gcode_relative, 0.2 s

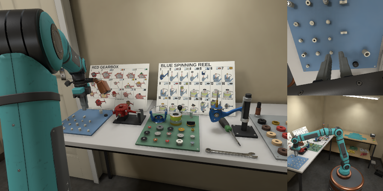R 702 376 83, 0 -1 -100, 98 19 0, 17. Base. Camera -18 -216 430, 89 31 -33, 31 -95 -7

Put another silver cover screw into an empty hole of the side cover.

G91 G1 X-5.9 Y45.9 Z-10.0 A-0.2 B0.4 C6.0 S17.3
